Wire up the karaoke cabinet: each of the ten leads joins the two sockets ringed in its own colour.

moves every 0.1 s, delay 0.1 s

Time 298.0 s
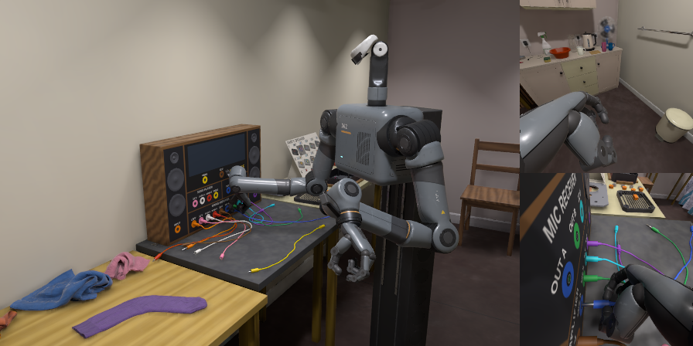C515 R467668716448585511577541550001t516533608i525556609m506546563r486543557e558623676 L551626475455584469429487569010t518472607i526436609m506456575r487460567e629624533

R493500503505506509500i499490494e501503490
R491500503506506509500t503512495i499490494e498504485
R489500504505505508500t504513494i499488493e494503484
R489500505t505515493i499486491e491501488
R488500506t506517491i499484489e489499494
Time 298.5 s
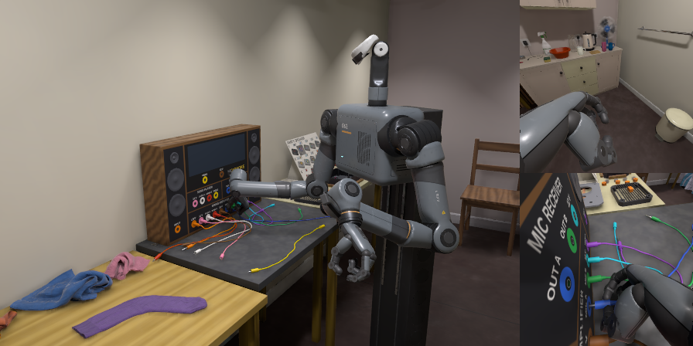C515 R464668718439576523576547546000t514535607i525556609m506545564r486543557e558624670 L551626475455584469429487569010t518472607i526436609m506456575r487460567e629624533

R486500507501499501500t507519490i499482487e488497499 L499500501
R486500506t507520489i498480486e489497502
R488500505t507521488i498479485
R489500504
hold
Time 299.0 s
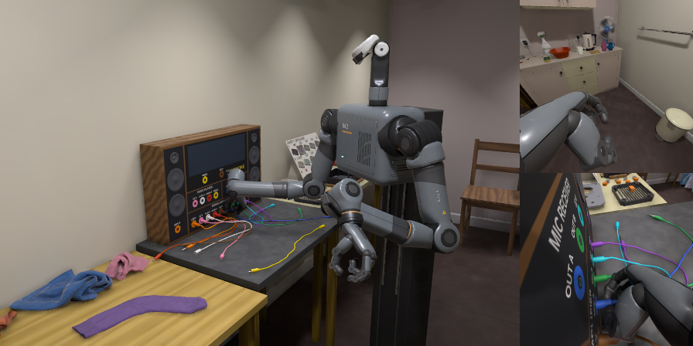C515 R461668720439576524576547545000t513536606i525556609m506545564r486543557e555624668 L551627474455584470429487569010t518472607i526436609m506456575r487460567e629624533

hold
hold
R496500501t508518490i499481486
R501500500t506508496i499491493m500499504r500498504
R501500499t504496500i500504498m500500506r500498507
R501499499t504492501i501508500m500498508r500500507
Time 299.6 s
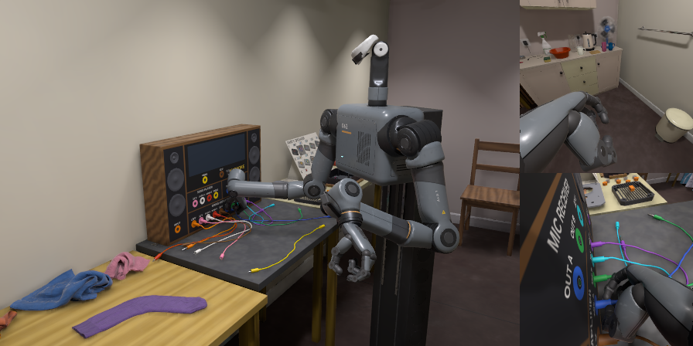C515 R461668720438575524575547546000t513536607i525556609m506544565r487542558e556624668 L551626475455584469429487569010t518472607i526436609m506456575r487460567e629624533

R501498500t504491501i501509500m500500509r500500507
R502497501500500500500i501507500m500501509r500499506
R505493500t500498501i500506500m500502507r500499505
R508488497t499500500r500499501 L500499501
R513481492501496498500m500501500r500500499 L499499501
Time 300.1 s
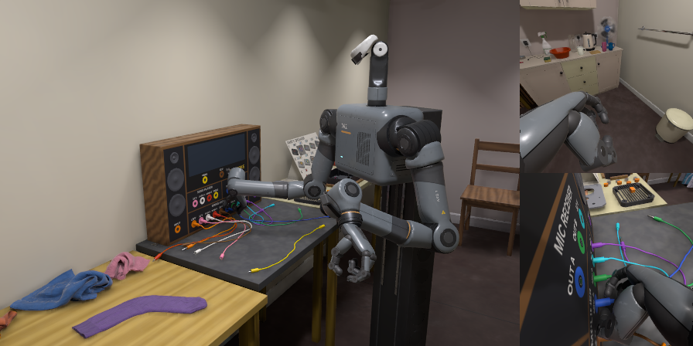C515 R462665719438575523575547546011t518527608i526566609m506544577r487540569e556624668 L551627474455584469428487569010t518472607i526436609m506456575r487460567e629624533

R517475487502491496500i500498500m500500497r500500498 L500500500
R519473484504487495500i500497500
R520473484505485495500m500499498e526502506
R520473484505484495500e527500509
R520473484505484494500
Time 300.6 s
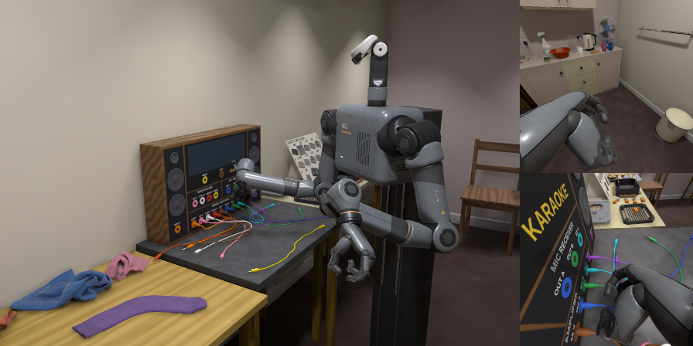C515 R471652712440578517568539562011t517528607i526565609m506544575r487540567e567626668 L551627475455584469429487569010t518472607i526436609m506456575r487460567e629624533

R520473484506484495500e526497512
R520474482506483496500e527495516 L500500499
R520474482507483496500e526494515
R520474483507484496500e524493513
R520475485506485496500
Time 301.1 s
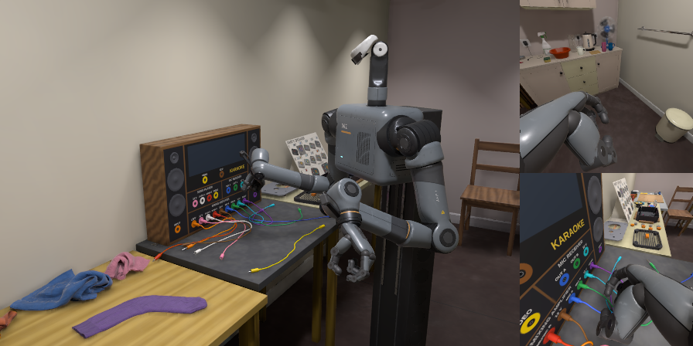C515 R482639703443582509550526583011t517528607i526565609m506544575r487540567e582624675 L551627475455584469429487569010t518472607i526436609m506456575r487460567e629624532

R517477487506486497500
R513483490504490498500
R509489493503493499500
R504495496
R501498499
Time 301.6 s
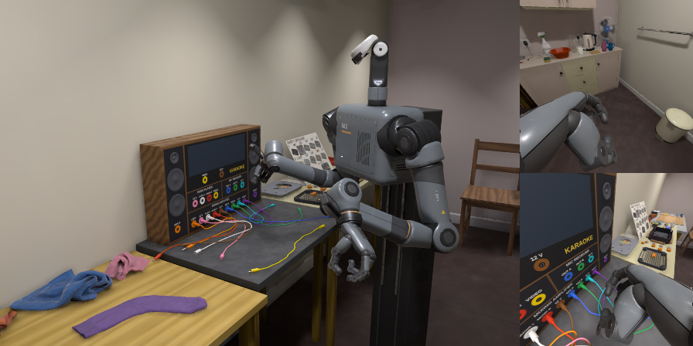C515 R492627696446584504528514595011t517528607i526565609m506544575r487540567e592620680 L551626475455584469429487569010t518472607i526436609m506456575r487460567e629624533

R499500500500500500500
R499500500
hold
hold
B500500499
B500500496
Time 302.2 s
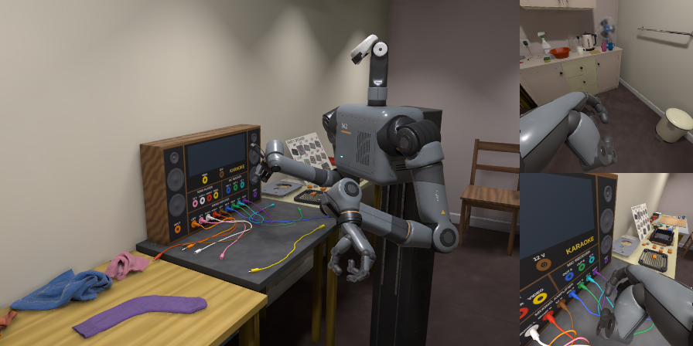C515 R492626695446584504527513595011t517528607i526565609m506544575r487540567e592620680 L551626475455584469429487569010t518472607i526436609m506456575r487460567e629624533

B500500490
B500500484
L500500501 B500500478
R501500501 L499500501 B500500473
B500500469
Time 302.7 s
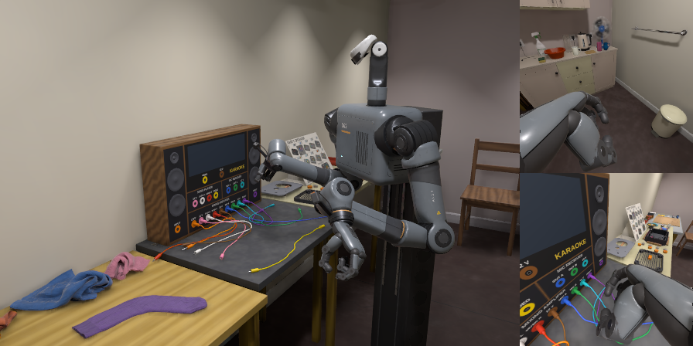C515 R497626701446584507532513594011t517528607i526565609m506544575r487540567e595620681 L543627478453584472432487573010t518472607i526436609m506456575r487460567e626624532

B500500465
B500500460
B500500456
B500500452
B500500447
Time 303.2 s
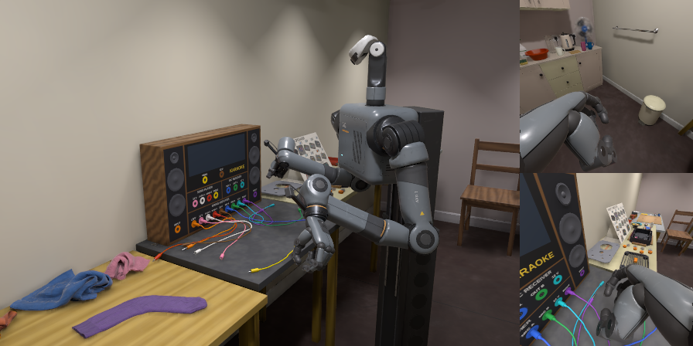C515 R512626718448584515546513588011t517528607i526565609m506544575r487540567e606620682 L524627490450584479444487582010t518472607i526436609m506456575r487460567e615624530

L500500501 B500500443
R501500501 B500500439
B500500436
B500500432
B500500430
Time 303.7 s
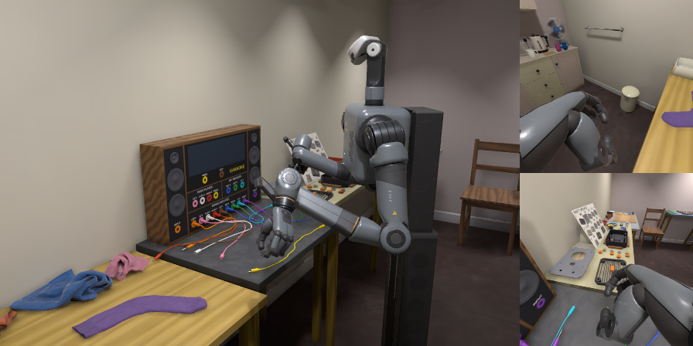C515 R540626738453584527565513575011t517528607i526565609m506544575r487540567e622620682 L499627513446584491464487593010t518472607i526436609m506456575r487460567e597624532

B500500426
B500500423
L500499501 B500500422
B500500420
B500500418
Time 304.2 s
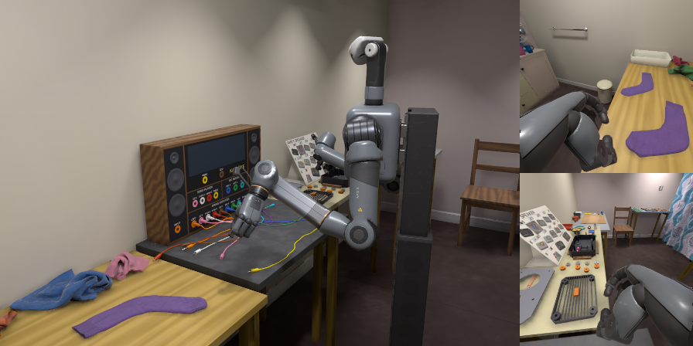C515 R580626752462584539584513553011t517528607i526565609m506544575r487540567e642620675 L476626549446584507492487599010t518472607i526436609m506456575r487460567e575624539

L500500500 B500500417
B500500416
B500500415
B500500414
B500500414
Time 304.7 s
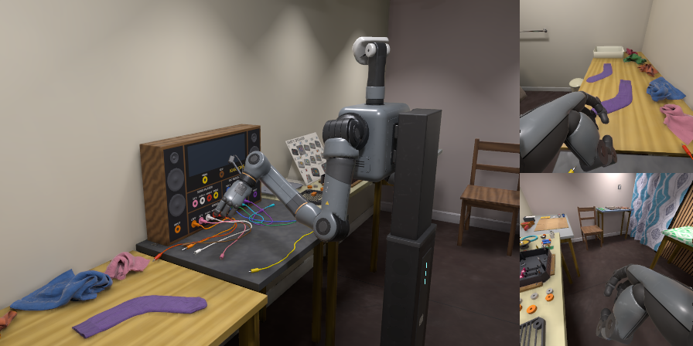C515 R627626755476584549596513524011t517528607i526565609m506544575r487540567e662620662 L464626595451584524524487596010t518472607i526436609m506456575r487460567e555624553

B500500415
B500500416
B500500416
B500500417
B500500418
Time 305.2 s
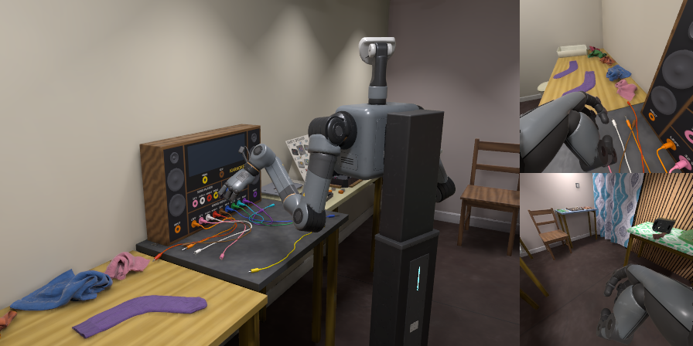C515 R672626742493584554599513492011t517528607i526565609m506544575r487540567e676620643 L467626642461584538554487583010t518472607i526436609m506456575r487460567e540624574

B500500422
B500500423
B500500426
B500500429
B500500432
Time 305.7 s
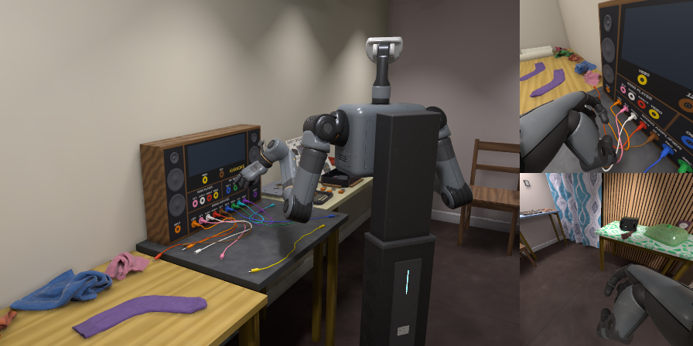C515 R709626718510584554592513463011t517528607i526565609m506544575r487540567e683620622 L483626683474584548576487564010t518472607i526436609m506456575r487460567e533624597

B500500435
B500500438
B500500441
B500500447
L499500499 B500500451
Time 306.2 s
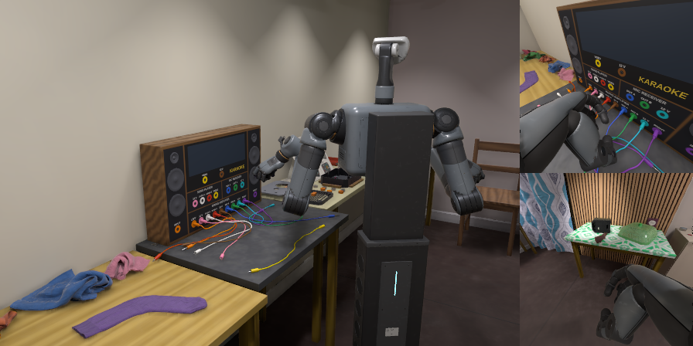C515 R732626691522584550580513442011t517528607i526565609m506544575r487540567e684620603 L505626711486584553589487544010t518472607i526436609m506456575r487460567e532624616

B500500455
B500500459
R499500501 B500500464
B500500469
B500500474
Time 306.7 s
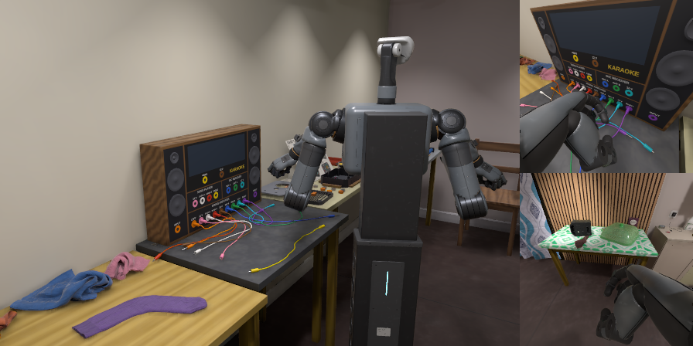C515 R743626672529584546571513431011t517528607i526565609m506544575r487540567e682620591 L521626726494584554594487530010t518472607i526436609m506456575r487460567e534624629

L499500500 B500500479
B500500483
R500500501 L499500499 B500500489
B500500494
hold
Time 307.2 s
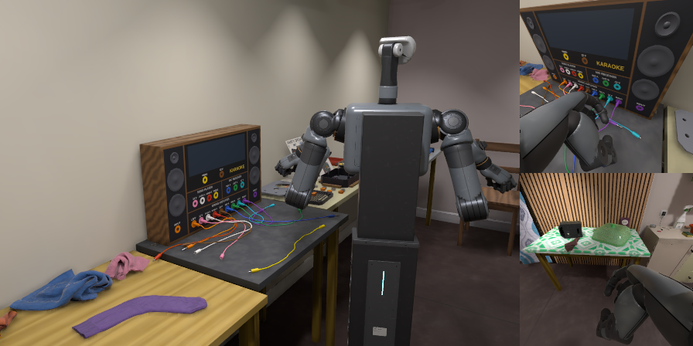C515 R747626662533584543565513425011t517528607i526565609m506544575r487540567e680620586 L530626732498584554597487523010t518472607i526436609m506456575r487460567e536624635

hold
hold
L503503495500502500500
L507507489499505500500
L511511481499508500500
L515515474499510500500
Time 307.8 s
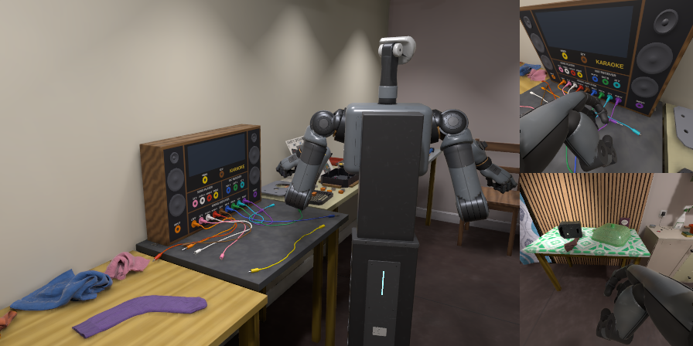C515 R747626662533584543565513425011t517528607i526565609m506544575r487540567e680620586 L531628731500584554597487520010t518472607i526436609m506456575r487460567e536624631

L519520468499513502500
L522523464499515504500e484479449
L523523462499516506500e480473451
L523524462500516507500e480469456
L523524462501516506500e480467462
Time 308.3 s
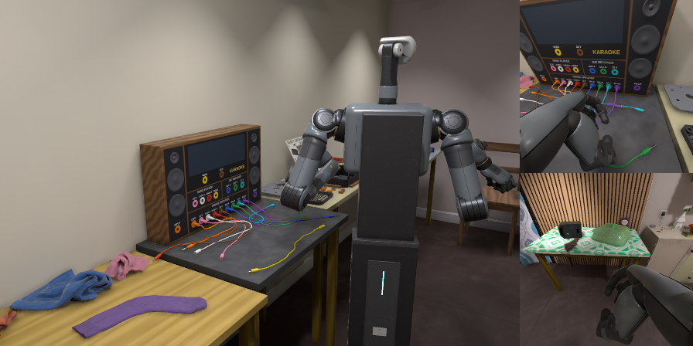C515 R747626662533584543565513425011t517528607i526565609m506544575r487540567e680620586 L541637715508585551600492498010t518472607i526436609m506456575r487460567e530615606

L523525462500516504500e481467469
L523525463498516501500e481467475
L522525464496516498500e482468482
R500500500 L521529465494517496500e482470488
L519532468493517494500e482475494
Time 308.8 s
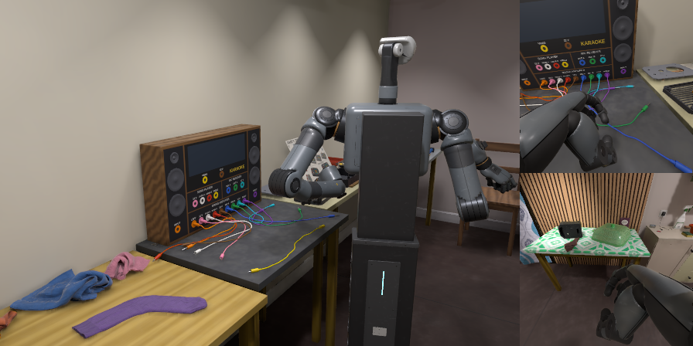C515 R747626662533584543565513425011t517528607i526565609m506544575r487540567e680620586 L555651694516587547595500468010t518472607i526436608m506456575r487460567e520597590

L514534476494515495500e485486502
R500500500 L509535483495512497500e489495507
L504528493497507499500
L501521498
L500513500
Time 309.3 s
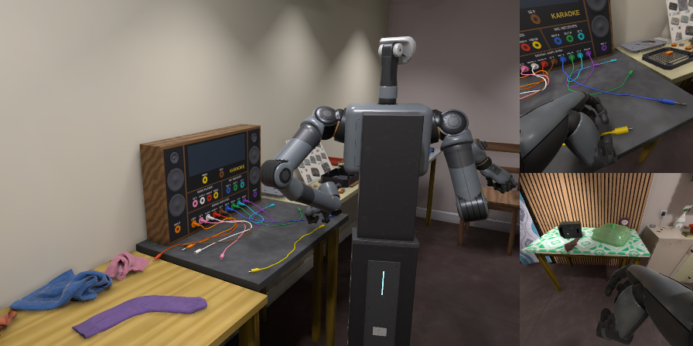C515 R747626662533584543565513425011t517528607i526565609m506544575r487540567e680620586 L564669680533589531582489444010t518472607i526436608m506456575r487460567e513591590

R500500500 L500507500
L500503500
L500502500
hold
hold
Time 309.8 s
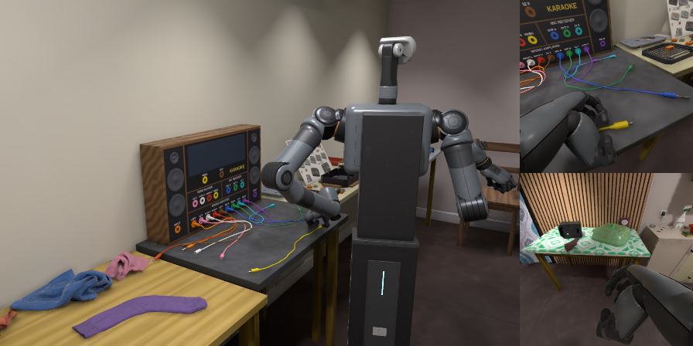C515 R747626662533584543565513425011t517528607i526565609m506544575r487540567e680621586 L564674679533589530582489444010t518472607i526436608m506456575r487460567e514593591

hold
L501501505500499500500
L503503510500498500500
L504506512500497500500
L504509511500497500500
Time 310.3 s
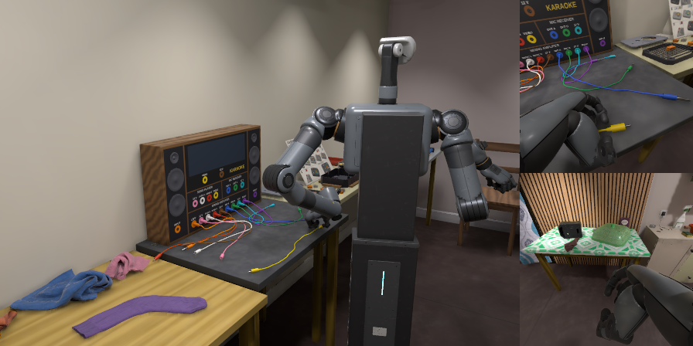C515 R747626662533584543565513425011t517528607i526565609m506544575r487540567e680621586 L565675682533589531583489445010t518472607i526436608m506456575r487460567e516595592

L502511507500497500500e505511507
L500511502
L500507500500499500500
Li500499501
R500500500 Lt500496500i500504501
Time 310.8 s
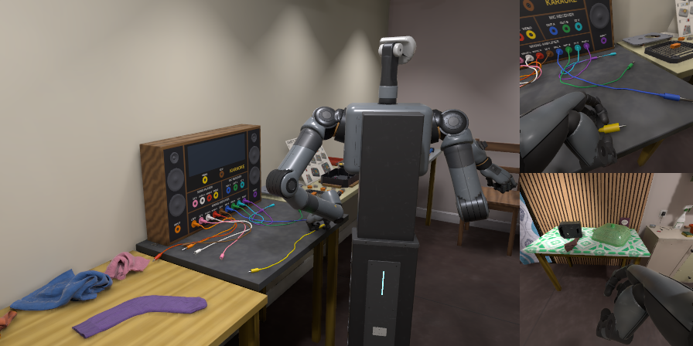C515 R747626662533584543565513425011t517528607i526565609m506544575r487540567e680620586 L565679685531589533585489448010t518473607i526436608m506456575r487460567e519600594

hold
hold
Lt499497501i499504501
Li500504501
Li499504501
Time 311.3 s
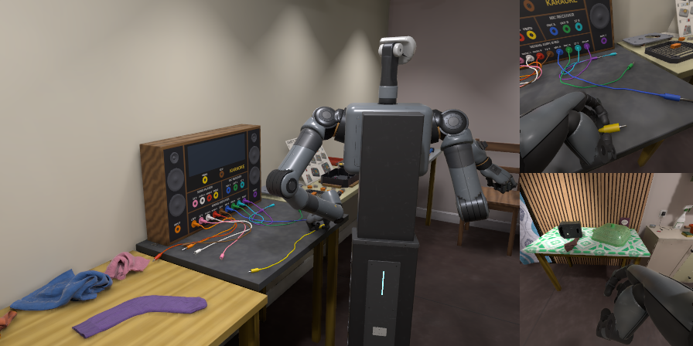C515 R747626662533584543565513425011t517528607i526565609m506544575r487540567e680620586 L565679685531589533585489449003t518469607i525441608m506456575r487460567e519600594

L500504500t499502500i500500501
Lt500499500i500502499r500500499
Lt500496499i500504498m500500497r500500497
Lt500494498i499506497
Lm500500497r500500497
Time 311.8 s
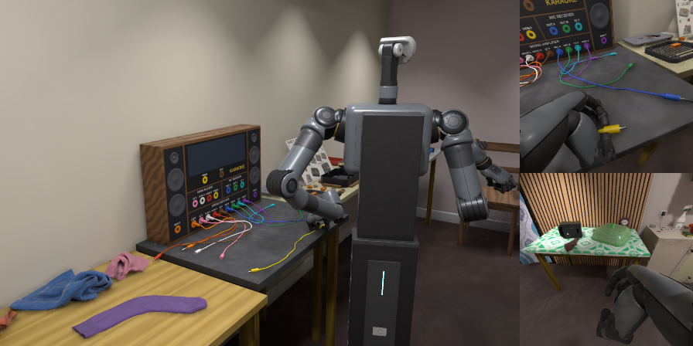C515 R747626662533584543565513425011t517528607i526565609m506544575r487540567e680620586 L566679685531589533585489449002t518468607i525443608m506456573r487460565e519600594

Lm500500497r500500497
Lm500500497r500500497
R499500501 L499503499
Lm500500497r500500497
L499499499t500492498i499507497m500500497
L499493499t501490497i499509496m500500497r500499497
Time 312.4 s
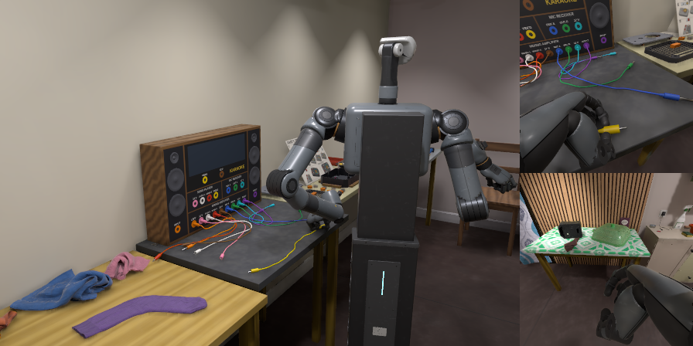C515 R747626662533584543565513425011t517528607i526565609m506544575r487540567e680620586 L566679685532589533585489449001t518468606i525444608m506456568r487460561e519600594

L499483500500497499500t501491497i499508496m500500497
L500472500500492499500t502494499i500506498r500499498
L498465499500487499500t502495499i500505498m500499498r500499499e510497488
L493462499500484499500r500499499e512498487
L485465499501482500500t502493497i500506496r500499499e514498486
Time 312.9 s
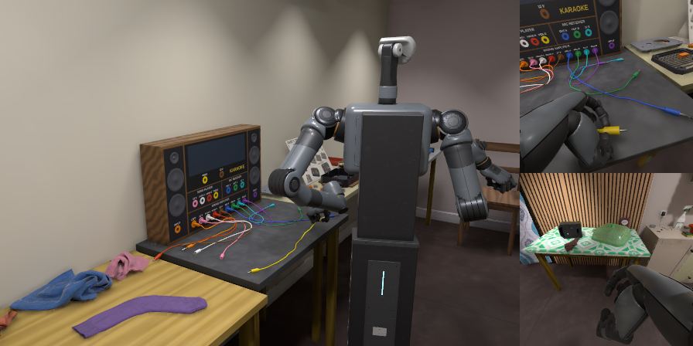C515 R747626662533584543565513425011t517528607i526565609m506544575r487540567e680620586 L565668685529589536590487459001t517467607i525444609m506456564r487458557e521598590

L477469499502481501500t502492497i500508496e513497486
R500499500 L471475499502482502500t502490496i499508495e512496488
L466482499501482502500t502489495i499509495e511496490
L463488499501481502500t502489495i499510494e511498492
L461492499502481503500i499509495e511501494
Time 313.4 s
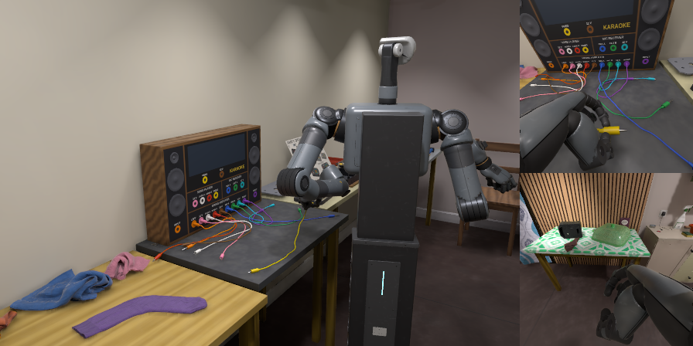C515 R747626662533584543565513425011t517528607i526565609m506544575r487540567e680620586 L553653684515588545599489488000t516467607i525445608m506455563r486457556e528596583

L461494499502482504500t503489495i499510494e511504496
L461495498501482503500e512506499
L460495498501481503500e512508501
L461495499501481502500t504489495e511511505
L461495499501481501500
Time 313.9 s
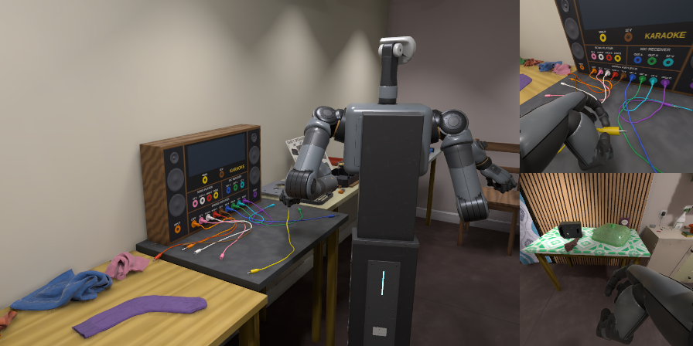C515 R747626662533584543565513425011t517528607i526565609m506544575r487540567e680620586 L528648683492587549596494526000t515466607i525445608m506455563r486457556e534598581

L461494500501481500500e518517509
L461495500501482499500e516519512
L461495499501482498500e510519515
L460495500502482498500e505518519
L460496502502482498500e502518523
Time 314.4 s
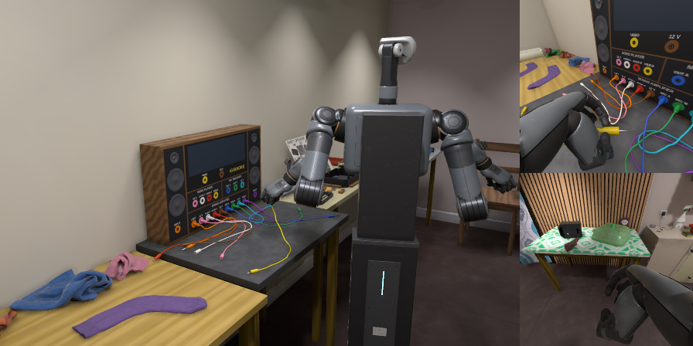C515 R747626662533584543565513425011t517528607i526565609m506544575r487540567e680621586 L506645681477586545581491558000t516466607i525445608m506455563r486457556e541607586

L460497503503481497500e499519528
L460498506503481497500e495519531
L461499509504482497500e492518535
L462501513504482497500e490516539
L463504517504482498500e492516545
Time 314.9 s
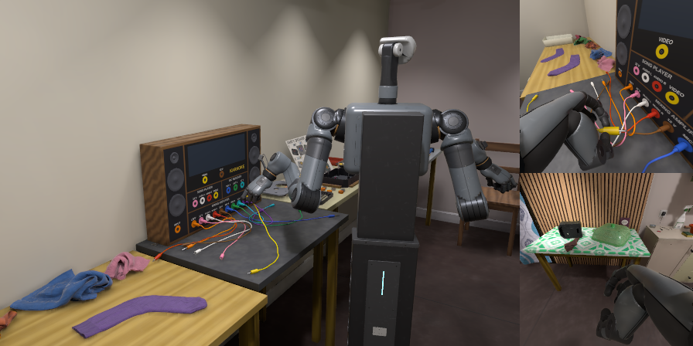C515 R747626662533584543565513425011t517528607i526565609m506544575r487540567e680620586 L483644683467586540555483582000t516466607i525445608m506455563r486457556e539617602

L465505521504482499500e495515550
L467506522503483499500e499513553
L469506521503485500500e503509553
L475505518502490501500e505505545
L482503513500496501500e504503532
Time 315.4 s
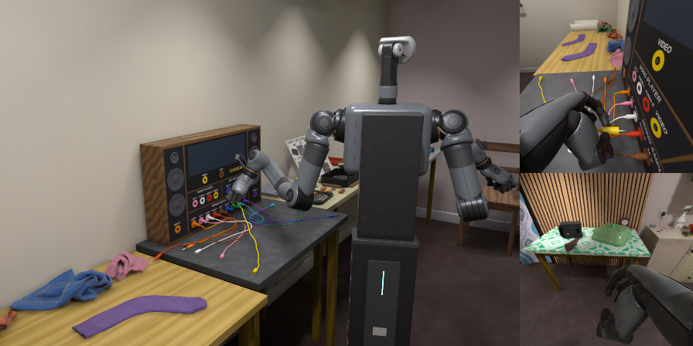C515 R747626662533584543565513425011t517528607i526565609m506544575r487540567e680620586 L464648693459584534525475594000t516466607i525445608m506455563r486457556e537624630

L488502507500499501500e502501518
L493500504t504491496i499509495
L496499502t503494498i499506497
Lt503496499i500505498
Lt503495498
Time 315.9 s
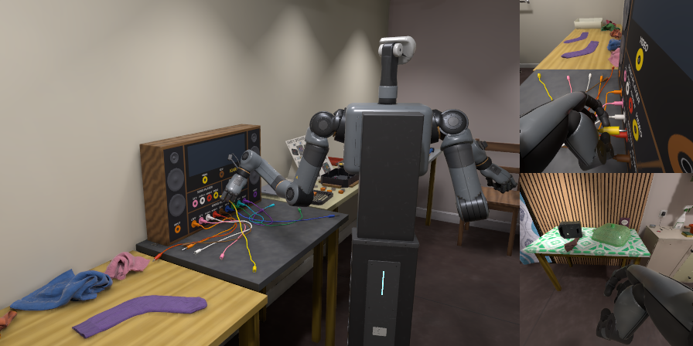C515 R747626662533584543565513425011t517528607i526565609m506544575r487540567e680620586 L458649697457584532521475594000t516467607i525445609m506455563r486457556e538624639

L500500501
hold
L500500500
hold
L500500500
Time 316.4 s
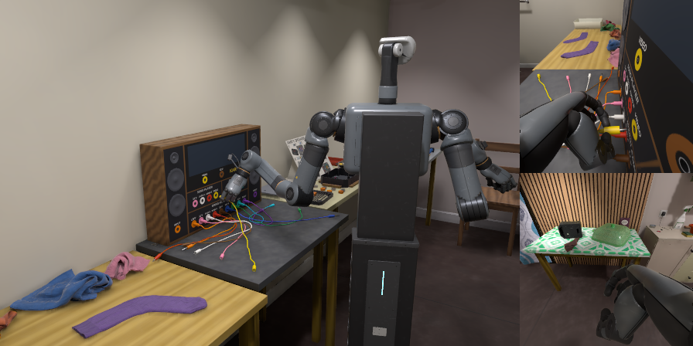C515 R747626662533584543565513425011t517528607i526565609m506544575r487540567e680620586 L457649698457584533522475594001t517467608i525444609m506455563r486457556e537624639

L498499501
L495499502499501500500
L494499503499502500500
L495500503
L496500502
L497500502
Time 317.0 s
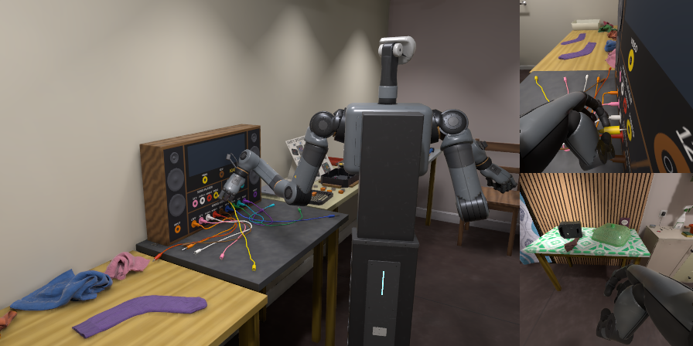C515 R747626662533584543565513425011t517528607i526565609m506544575r487540567e680620586 L455649699457584533523475594001t517467608i525444609m506455563r486457556e536624640

L497499502501500501500
L498497501502500502500
L499496500503500504500
L498497500503499504500t502493497i500506496
L498498500502499503500t501491497i499508496
